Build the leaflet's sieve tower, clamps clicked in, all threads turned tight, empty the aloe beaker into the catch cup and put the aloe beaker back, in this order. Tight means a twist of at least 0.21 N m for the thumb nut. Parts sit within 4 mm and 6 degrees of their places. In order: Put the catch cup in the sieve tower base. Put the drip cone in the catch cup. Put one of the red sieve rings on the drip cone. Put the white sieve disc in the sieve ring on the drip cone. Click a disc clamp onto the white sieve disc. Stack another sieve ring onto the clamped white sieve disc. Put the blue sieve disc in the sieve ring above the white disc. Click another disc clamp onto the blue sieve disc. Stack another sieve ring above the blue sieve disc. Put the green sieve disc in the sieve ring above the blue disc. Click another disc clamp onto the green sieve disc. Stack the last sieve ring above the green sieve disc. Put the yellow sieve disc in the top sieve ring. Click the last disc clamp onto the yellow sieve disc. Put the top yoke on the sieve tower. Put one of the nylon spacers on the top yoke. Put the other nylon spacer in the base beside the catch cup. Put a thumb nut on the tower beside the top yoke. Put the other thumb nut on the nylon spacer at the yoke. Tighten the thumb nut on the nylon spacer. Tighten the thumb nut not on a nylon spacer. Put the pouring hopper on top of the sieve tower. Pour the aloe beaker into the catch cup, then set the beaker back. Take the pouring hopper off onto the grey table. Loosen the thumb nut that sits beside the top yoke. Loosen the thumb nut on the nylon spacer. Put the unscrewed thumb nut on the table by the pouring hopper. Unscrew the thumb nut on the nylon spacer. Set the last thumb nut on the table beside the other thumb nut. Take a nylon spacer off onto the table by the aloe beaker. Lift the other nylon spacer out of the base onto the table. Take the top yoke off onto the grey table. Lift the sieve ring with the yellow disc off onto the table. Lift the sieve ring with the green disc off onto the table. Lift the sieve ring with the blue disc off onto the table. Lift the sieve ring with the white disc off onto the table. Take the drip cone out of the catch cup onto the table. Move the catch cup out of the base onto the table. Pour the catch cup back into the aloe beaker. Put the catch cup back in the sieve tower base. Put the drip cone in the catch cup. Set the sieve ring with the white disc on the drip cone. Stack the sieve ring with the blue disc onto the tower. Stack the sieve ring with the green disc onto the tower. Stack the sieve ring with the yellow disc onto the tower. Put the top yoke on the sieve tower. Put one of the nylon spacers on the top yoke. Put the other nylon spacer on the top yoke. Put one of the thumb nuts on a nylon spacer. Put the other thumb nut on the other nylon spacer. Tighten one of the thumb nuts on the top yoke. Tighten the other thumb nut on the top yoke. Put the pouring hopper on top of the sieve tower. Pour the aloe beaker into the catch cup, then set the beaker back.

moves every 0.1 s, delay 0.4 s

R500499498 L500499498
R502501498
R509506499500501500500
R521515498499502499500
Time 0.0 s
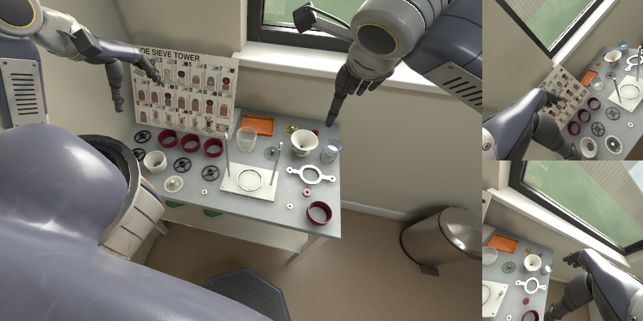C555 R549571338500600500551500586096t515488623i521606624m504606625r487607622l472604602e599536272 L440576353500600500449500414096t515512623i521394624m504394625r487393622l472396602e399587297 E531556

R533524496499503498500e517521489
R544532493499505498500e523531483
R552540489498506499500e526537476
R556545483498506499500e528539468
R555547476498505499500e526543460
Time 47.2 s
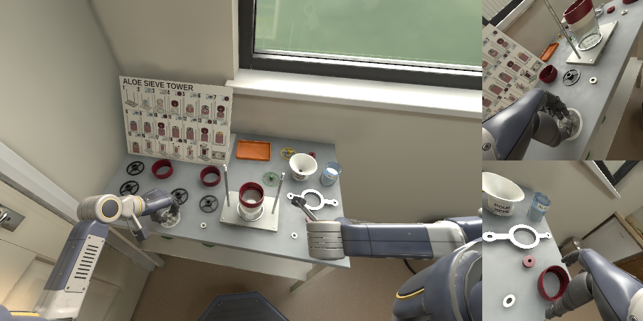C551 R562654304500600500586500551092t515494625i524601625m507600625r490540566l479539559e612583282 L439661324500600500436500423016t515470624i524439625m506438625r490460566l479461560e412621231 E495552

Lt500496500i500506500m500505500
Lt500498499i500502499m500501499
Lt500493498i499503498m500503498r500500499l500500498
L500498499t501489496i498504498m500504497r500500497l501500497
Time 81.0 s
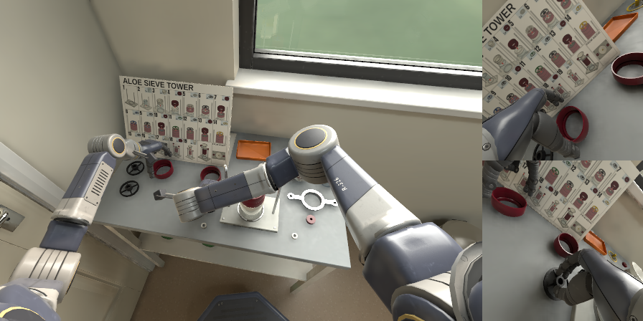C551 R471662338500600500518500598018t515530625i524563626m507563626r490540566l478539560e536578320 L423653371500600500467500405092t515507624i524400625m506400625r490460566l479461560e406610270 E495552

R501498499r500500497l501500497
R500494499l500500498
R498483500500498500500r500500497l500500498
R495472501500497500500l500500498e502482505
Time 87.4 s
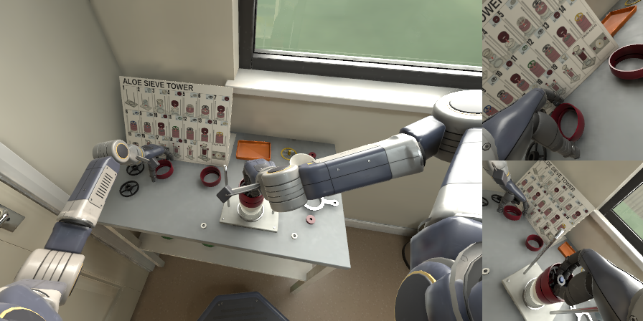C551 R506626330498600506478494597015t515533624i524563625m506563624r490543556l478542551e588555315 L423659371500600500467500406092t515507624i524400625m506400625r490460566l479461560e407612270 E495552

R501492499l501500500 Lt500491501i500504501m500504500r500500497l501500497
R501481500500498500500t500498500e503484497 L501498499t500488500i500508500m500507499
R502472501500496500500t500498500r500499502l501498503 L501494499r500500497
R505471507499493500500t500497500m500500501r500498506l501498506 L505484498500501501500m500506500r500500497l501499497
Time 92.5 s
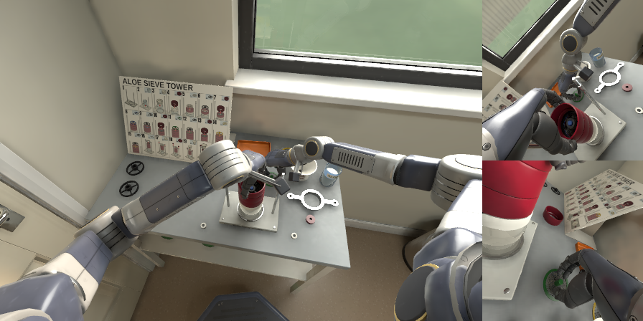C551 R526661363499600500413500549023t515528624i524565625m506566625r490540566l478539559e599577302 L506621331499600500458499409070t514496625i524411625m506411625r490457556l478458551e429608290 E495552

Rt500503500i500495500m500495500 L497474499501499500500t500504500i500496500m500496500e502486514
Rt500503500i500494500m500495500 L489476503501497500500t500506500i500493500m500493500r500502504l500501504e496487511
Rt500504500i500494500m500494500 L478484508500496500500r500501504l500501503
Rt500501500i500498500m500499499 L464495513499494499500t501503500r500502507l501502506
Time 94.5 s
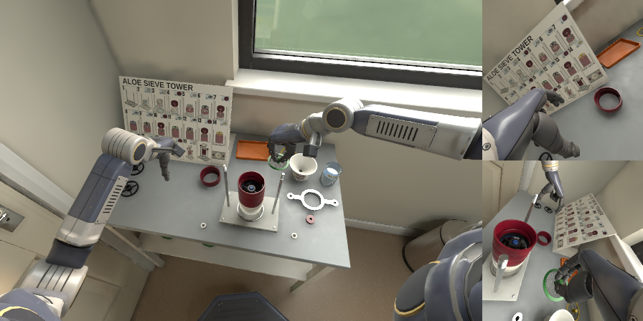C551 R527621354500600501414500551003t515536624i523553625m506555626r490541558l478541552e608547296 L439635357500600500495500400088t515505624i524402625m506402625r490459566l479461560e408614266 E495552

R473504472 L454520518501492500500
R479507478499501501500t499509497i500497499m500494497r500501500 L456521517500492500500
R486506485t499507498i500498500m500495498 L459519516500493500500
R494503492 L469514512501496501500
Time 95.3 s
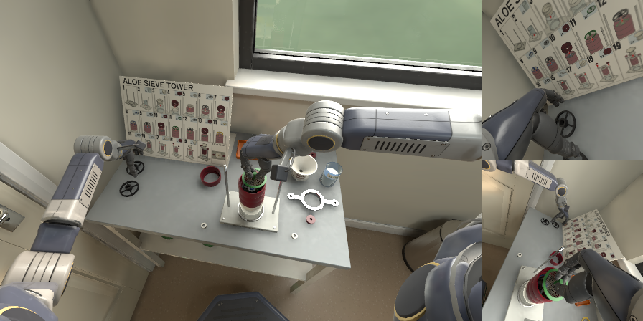C551 R507611331500600500415500553003t515536624i524553625m507555626r490543556l478542551e604543301 L399654373501600499518499402088t515505624i524402625m506402625r490459566l479461560e404609270 E495552

R500500500
hold
hold
L501499499
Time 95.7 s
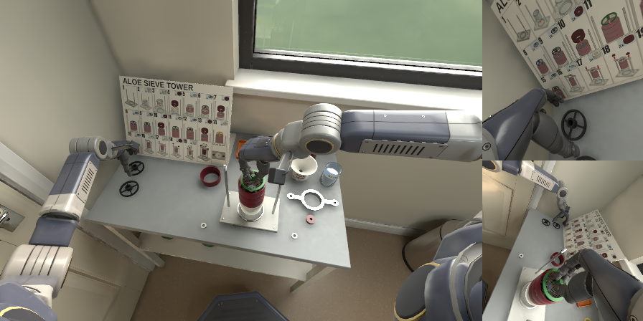C551 R506611330500600500415500553003t515535624i524553626m506555626r490543556l478542551e604543301 L394657375500600500520500402088t515505624i524402625m506402625r490459566l479461560e403608272 E495552

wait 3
R501500499 L501499499
L502499499
hold
hold
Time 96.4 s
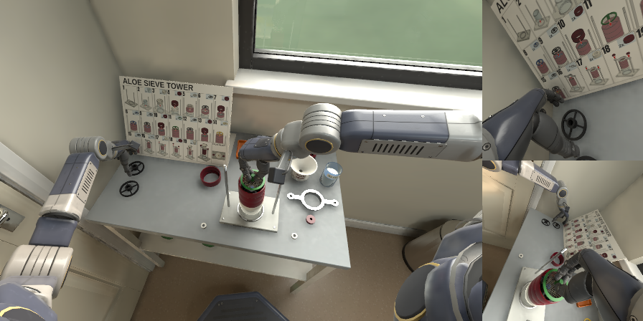C551 R506612331500600499415500553003t515535624i524553626m506555626r490543556l478542551e604543301 L394657375500600500520500402088t515505624i524402625m506402625r490459566l479461560e403608272 E495552

hold
R500502499501500501500 Lt500491500i500509500m500509500
R500505499 L500500499t500488500i500512500m500512500
R500509499 Lt500489500i500512500m500512500
R500512499 Lt500489500i500512500m500512500
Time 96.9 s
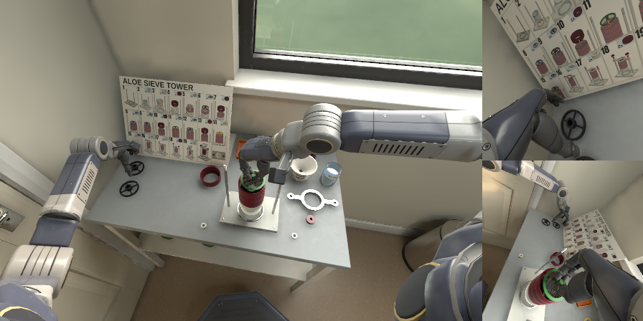C551 R506612331500600499415500553003t515535624i524553626m506555626r490543556l478542551e604543301 L394657375500600500520500402088t515505624i524402625m506402625r490459566l479461560e403608271 E495552

R501513499e500507502 Lt500489500i500512500m500512500
R501512499e499506502 Lt500489500i500512500m500512500
R501510498e499506502 Lt500490500i500506500m500510500
R501508499e501506501 L500500499t500492500i500505500m500505500
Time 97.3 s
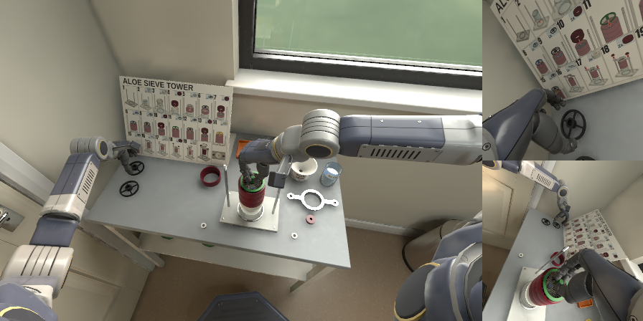C551 R506615331499600500415499553003t515535624i524553626m506555626r490543556l478542551e604545301 L394657375500600500520500402064t515493624i524414625m506414625r490459566l479461560e403608272 E495552

R501505499e500504501 L501504499t500497500i500503500m500503500
Re499501501 L502509499t500501500i500501500
Rt499508497i499498499 L501511499t500496499i500503499m500503499r500500499l500500499
Rt500510497i499497499m500494497 L501510499t500500499i500501500m501500500r500501500l501500500
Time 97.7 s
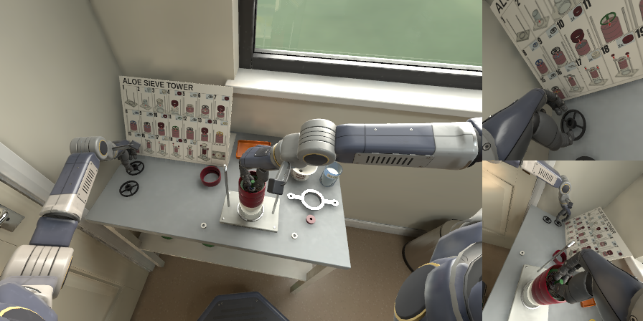C551 R506620331499600500415499553003t515535624i524553626m506555626r490543556l478542551e604548302 L394657375500600500520500402039t515481625i524426625m506428625r490459566l479461560e403608271 E495552

Rm500493497 L501505500t500495499i500502500m500502500r500500499
Rt500511497 Lt500493499i499503500m500503500r500500497l500499498
Rt500511496 L500499499t501489498i499505499m500505498l501500497
Ri499497498 Lt500502501i500499500m500498500r500500501l500500501
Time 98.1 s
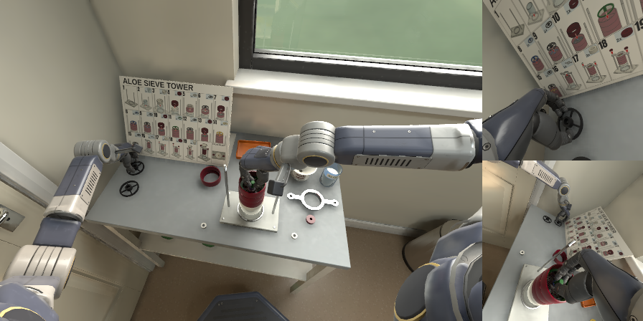C551 R506620331498600500415498553003t515536624i524553625m506555626r490543556l478542551e604549302 L394661375500600500520500402033t515477624i524430625m506430625r490459566l478461559e404609272 E495552

Rt500508498i499497499m500495498 Lt499502502i501502501m500503501
R500500499t500503499i500499499m500498499 Lt499495502i501508501m500508502
R500499499t500499500i500501500m500501500 Lt500498500i500501500m500501500l500499500
R500497499t500498500i500502500m500502500 Lt500497500i500503500m500502500l500499500
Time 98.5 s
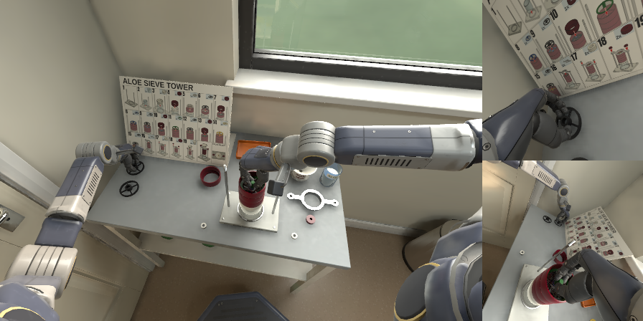C551 R506620331499600500415498553003t515536624i524553626m506555626r490543556l478542551e604549302 L394662376500600500520500402021t516469623i523433625m506434624r490460563l479461557e405609272 E495552

R500494499t500497500i500504500m500503500 Lt500495499i499503499m500503499
R501485499500501501500t500496500i500505500m500504500 Lt501491498i499507499m500507499r500500498l500500499
R502477501500503500500t500494500i500510500m500508500r500498503l501498502 Lt501487496i499508498m500508497r500500497l500500497
R507479509500506500500t500497500r500497504l501497503 L500498499t501487496m499507497
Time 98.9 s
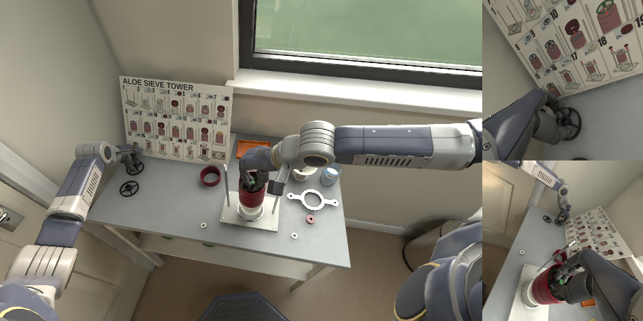C551 R506620331499600500415499553005t515534624i524553625m506556626r490543556l478542551e604548302 L394662376500600500520500402020t515470625i524436626m506436626r490460566l479461559e405609272 E495552

R513486520500510500500m500504499r500498506l500498505e502489495 L501495499500501500500r500500497l501500497
R521498532500514500500e504496495 L505485498500503500500m499508497r500500497l501499498
R526507540500516500500r500500503l500500502e502504498 L512476497500504500500l501499498
R527515542500518500500r500500502l501500502e501509501 L525470494500507500500t501493498i500502499m500506497r500500497l500500498
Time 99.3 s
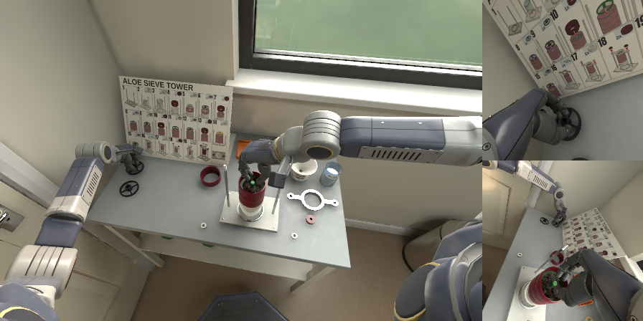C551 R507613332498600500417499555017t515529624i524561625m507562626r490542558l478541552e604545301 L394662376500600500520500402016t515469624i523438626m507437626r490460564l478460558e404609272 E495552

R526519542500518499500r500500502e497512506 L537468491500510500500l500500498e497500497
R523523540500518499500r500500502l501500502e494515509 L544470490500511500500t500492498r500500497l500500498e499500498
R521526540500518499500r500500502l500500502e492518511 L545472490500511500500t500490497l500499498e501499501
R520529538500518500500r500500502e490521512 L547474489499511499500t500489497i499503499m500507498r500499498l500499498e502499504
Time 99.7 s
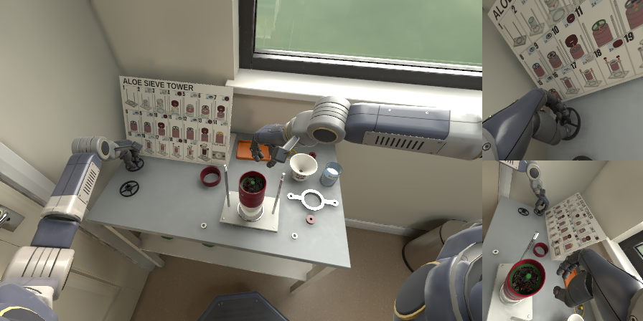C551 R516614347498600500431499572021t515529624i524565625m507564625r490540563l478539556e606543299 L398655375500600500515500401014t515468624i524440625m506437626r490460561l479459555e404609271 E495552

R521531537501518500500e489523512 L548475489499511499500t500488497e503498507
R522533535501518499500 L548476489500511500500i499504499e503497509
R523534533501518499500 L548476489500511500500r499499499e503496511
R523534531501518499500 L548477488500510500500t499489497m499508497e504495514
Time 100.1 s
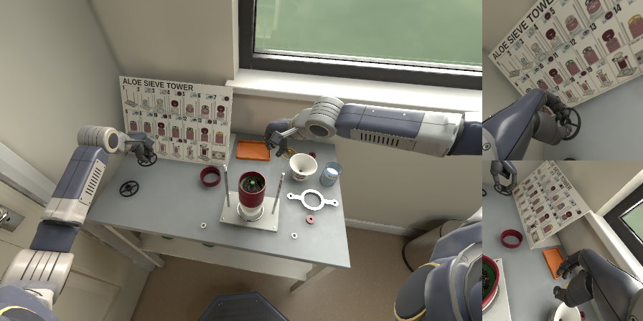C551 R526624365499600500453500588021t515529624i524565625m507564625r490540565l479539559e604550302 L417642371500600501499501400014t516468624i524440625m506438625r490460558l479459552e403609270 E495552

R524534529500518499500 L548477487500511499500
R524534528500515500500 L548477487499511499500r500498499
R523532525501511500500 L548477486499511500500
R517523519501506499500 L548479485500511500500
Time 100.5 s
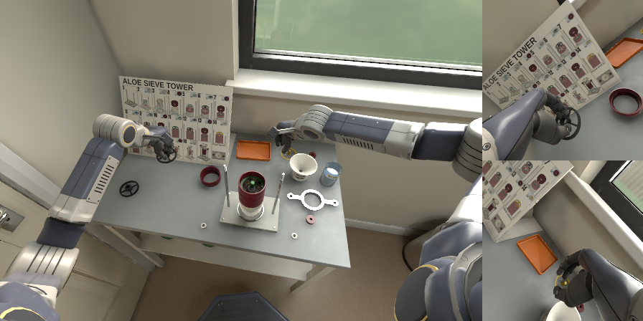C551 R535639381500600500478500598021t515529624i524565625m507565625r490540566l478539559e599559306 L438631367500600500483500402014t516467624i524439625m507437626r490459557l478458551e404608273 E495552

R510514512e490507505 L548479484500510499500e510489520
R505506505 L547479483500507499500
L547480482
L547482480500501500500
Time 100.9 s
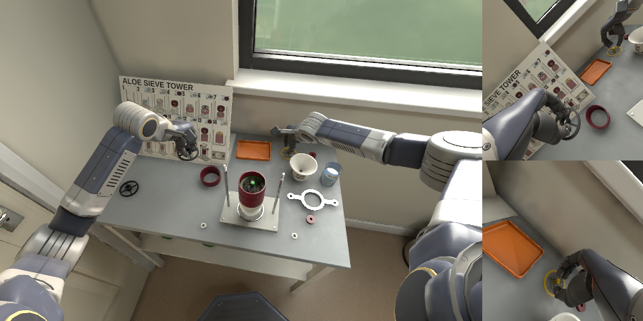C551 R546653392500600499498501600021t515529624i524565625m507565625r490540566l478539559e593570309 L459622361500600500467500406014t515467624i524440625m506437626r490457556l478458551e407605280 E495552

L546484478
L544489473e522492517
L541494468e522495513
L534501463e520502506
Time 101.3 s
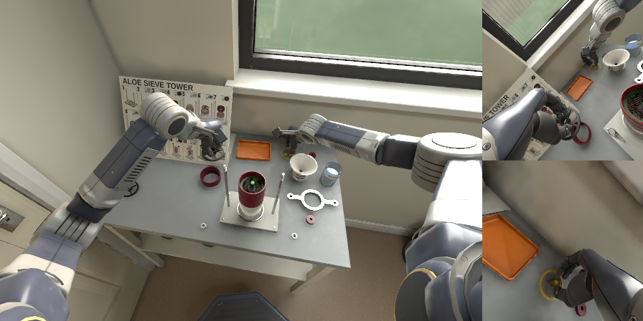C551 R548656395501600500499500600021t515529624i524565625m507565625r490540566l478539559e591572310 L480613354500600500459500409014t515467624i524440625m506437626r490457556l478458551e413601289 E495552

L527507461e516507500
L518508469
L510505480
L504502490
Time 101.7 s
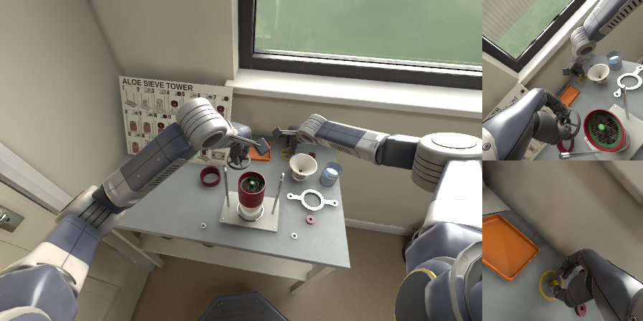C551 R547656395501600500499500600021t515529624i524565625m507565625r490540566l478539559e590572310 L499610342500600500459500409014t515467624i524440625m506437626r490457556l478458551e423598296 E495552

hold
R499499499 L499500499
hold
hold
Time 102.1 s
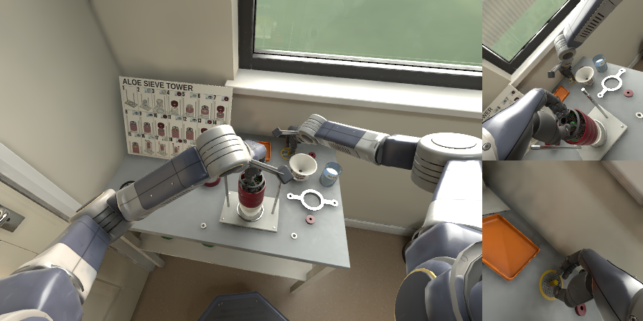C551 R547656395501600500499500600021t515529624i524565625m507565625r490540566l478539559e590572311 L506613331500600500459500409014t515467624i524440625m506437626r490457556l478458551e428601296 E495552

hold
hold
Li500502500m500509496
R498498499 L498499499
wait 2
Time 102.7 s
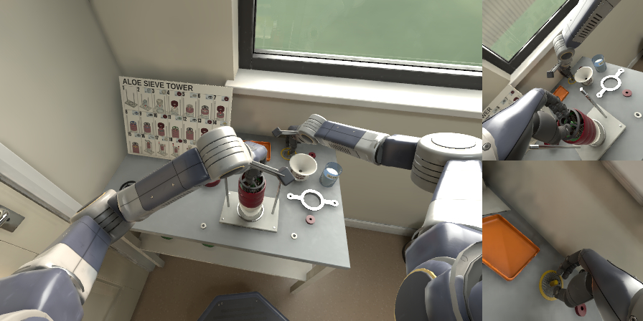C551 R547656395501600500499500600021t515529624i524565625m507565625r490540566l478539559e590572310 L506613331500600500459500409014t515467624i524440625m506437626r490457556l478458551e429602296 E495552

hold
L499503498505500500500
L499507496509500499500
L499510495507500499500
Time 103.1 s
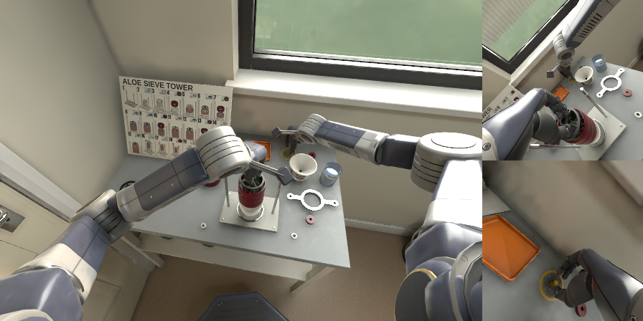C551 R547656395501600500499500600021t515529624i524565625m507565625r490540566l478539559e590572311 L506613331500600500459500409014t515467624i524440625m506437626r490457556l478458551e428602296 E495552

L499511497
L500511499
L501511499
L501509499
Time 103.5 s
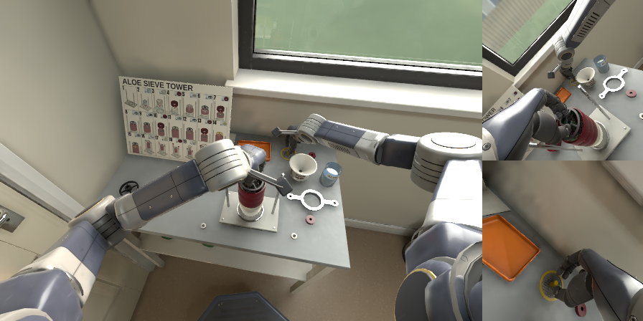C551 R547656395501600500499500600021t515529624i524565625m507565625r490540566l478539559e590572310 L506615330501600508459508409014t515467624i524440625m506437626r490457556l478458551e427604293 E495552

L500507498
L499508498
L499511498e497502497
L499515498
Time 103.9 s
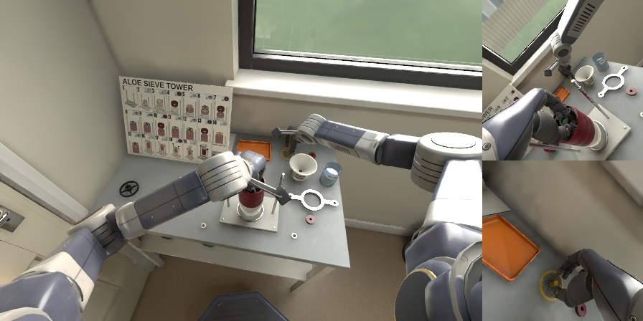C551 R547656395501600500499500600021t515529624i524565625m507565625r490540566l478539559e590572311 L506620330501600509459508409014t515467624i524440625m506437626r490457556l478458551e426607290 E495552

L499518498t501489497i499504499m500507498
L499521498
L499523498
L499524498
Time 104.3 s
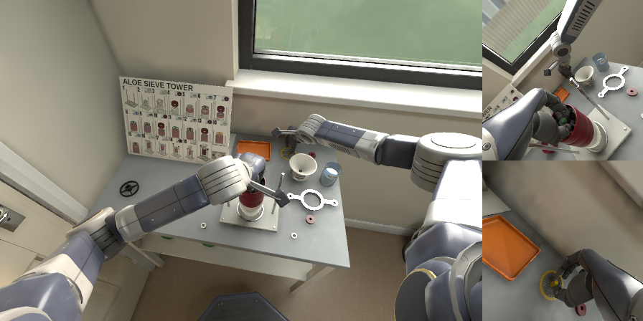C551 R547656395501600500499500600021t515529624i524565625m507565625r490540566l478539559e590572311 L506621331502599511459511409014t515467624i524440625m506438626r490457556l478458551e425608289 E495552

L499522498
L499517498
L499511498
L499505497
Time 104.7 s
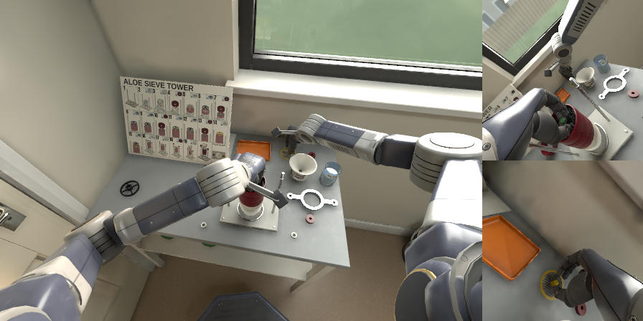C551 R547656396501600500499500600021t515529624i524565625m507565625r490540566l478539559e590573312 L507621332504599513459513410014t515468624i524441624m506438626r490457556l478458551e425609289 E495552

L499501497
L499500497
hold
hold
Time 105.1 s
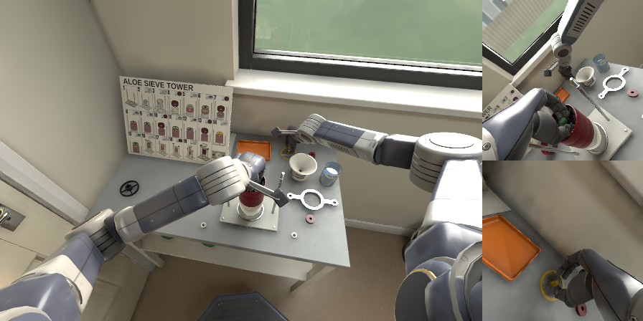C551 R547656396501600500499500600021t515529624i524565625m507565625r490540566l478539559e590573312 L507621331503599511459511409014t515468624i524441625m506438626r490457556l478458551e425608289 E495552

hold
hold
L500499498503500499500
L499497498505500498500
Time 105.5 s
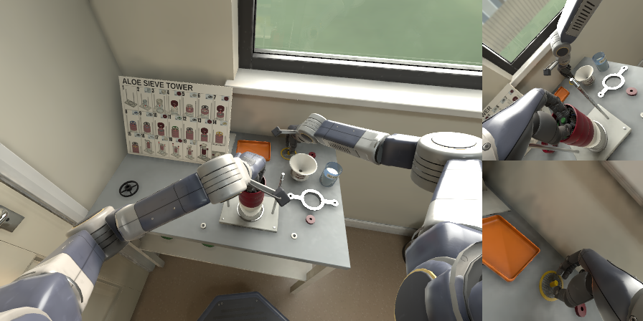C551 R547656395501600500499500600021t515529624i524565625m507565625r490540566l478539559e590572311 L506620330501600509459509409013t515468624i524441625m506438626r490457556l478458551e426608289 E495552

L499497498504501499500
hold
hold
hold
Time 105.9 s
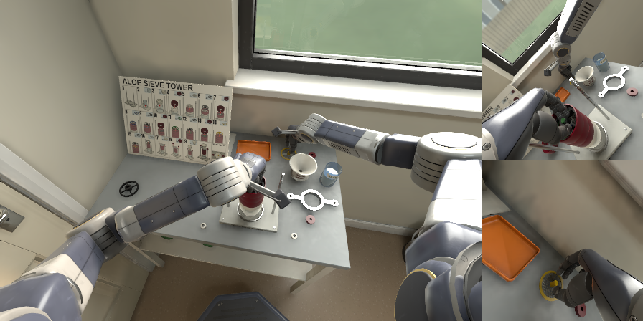C551 R547656395501600500499500600021t515529624i524565625m507565625r490540566l478539559e590572310 L506620330502599512459512410013t516468624i524441625m506438626r490457556l478458551e425608288 E495552

hold
L499500499t500495498i499502499m500504498
L499501499t500501500i500501500m500501500
Lt500501500i500498500m500498500
Lt500502500i500497500m500497500
L500497499t500503500i500495500m500496500
L500494499m500497500
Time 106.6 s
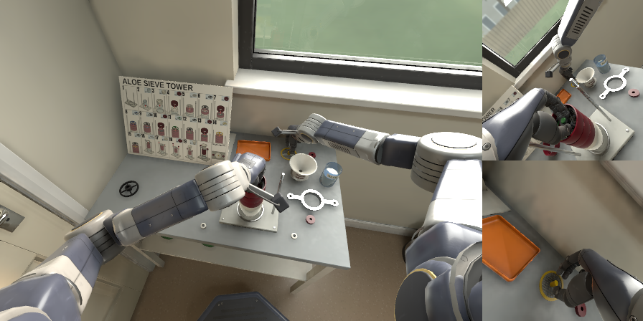C551 R547656395501600500499500600021t515529624i524565625m507565625r490540566l478539559e590572311 L506620330503599514458514410014t516468624i524441625m506438626r490457556l478458551e425609288 E495552

L499489498i500497500r500502502l500501502
L499486498m500500499r500501504l501503503
L500487499i500499500r500502507l500502505e501492509
L500491499m500501499l500501503e500493507
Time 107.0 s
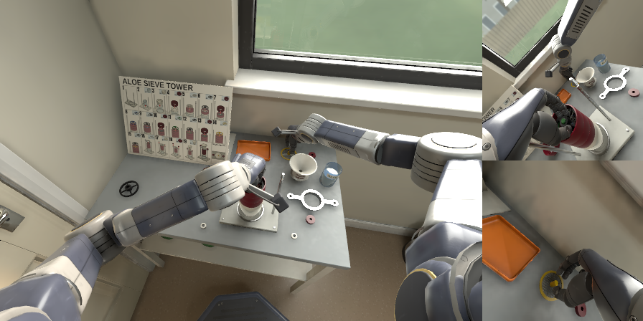C551 R547656395501600500499500600021t515529624i524565625m507565625r490540566l478539559e590572311 L506620330503599514458514410019t515471624i524438625m506435626r490457556l478458551e425609288 E495552

L499494499r500500504l500500502
L499498499r500500502l501500502
Lr500500502
hold
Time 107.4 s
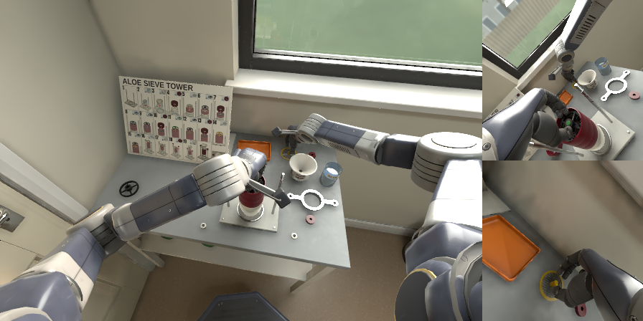C551 R547656395501600500499500600021t515529624i524565625m507565625r490540566l478539559e590572311 L506615330503599514458514410023t515472625i524435625m506434626r490458560l479461554e426606291 E495552

Rt500498500i500502500m500502500 L498499500t500504500i500495500m500496500r500500502l500500502
L495493502t500512500i500487500m500488500r500501501
Ri500501500 L489486506500501500500t500520500i500479500m500480500r500501501
R499498499 L481475512499502500500t500525500i500475500m500475500
L474467517498503500500t500524500i500477500m500477500
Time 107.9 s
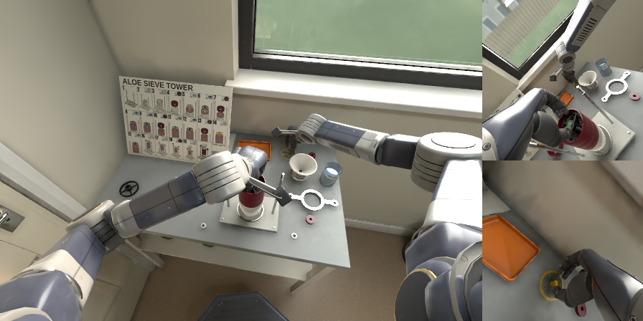C551 R547656395501600500499500600021t515529624i524565625m507565625r490540566l478539559e590572311 L506614330503599514458514410023t515472625i524435625m506434625r490459565l479461558e426605292 E495552

L469471522497504500500
L466483524497505501500
L467503525498504501500e477499489
L469522525498504500500m500499500
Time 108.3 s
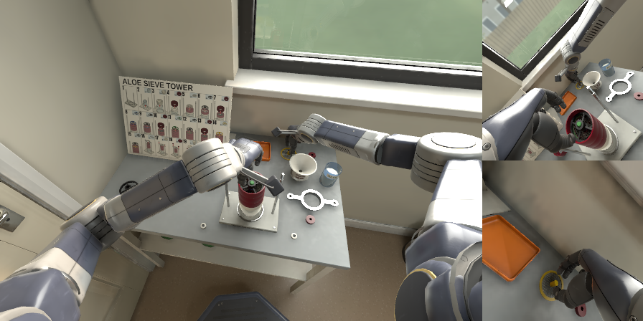C551 R547656395501600500499500600024t515527624i524566625m507566625r490540566l478539559e590572311 L502608333503599514457513411061t515491625i524414626m506415626r490460566l479461559e423603293 E495552

L473537523498505501500
L478545520498505501500
L482549518498504501500
L485551516498504501500e498515482
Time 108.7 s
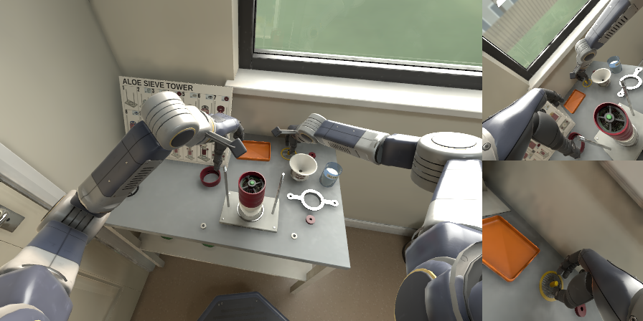C551 R547656395501600500499500600024t515527624i524566625m507566625r490540566l478539559e590572310 L488601343502600509451509413092t515507625i524400625m506400625r490460566l479461559e415598292 E495552

L486552515498505501500e499511486
L487551515498505500500e501509490
L487550514498504500500
L488546513498504501500
